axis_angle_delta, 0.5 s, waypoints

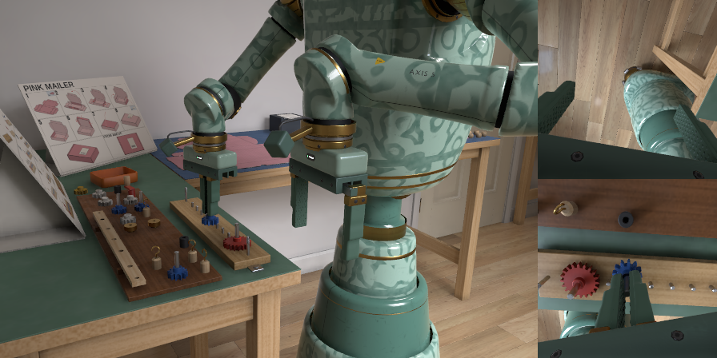R 366 -77 77, 1 0 -100, 30 -95 0, 7. L 344 286 154, 0 -1 -100, 0 -100 1, 110. Base. Camera 694 790 403, -45 -85 -28, -88 47 1

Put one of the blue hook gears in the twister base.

right position: -2.9 -0.6 -1.2; rotation: -0.10 0.18 0.98 2.6; gripper: 0.0
left position: 0.0 0.0 0.0; rotation: 0.94 -0.35 0.03 0.1
base: 0.0 0.0 0.0
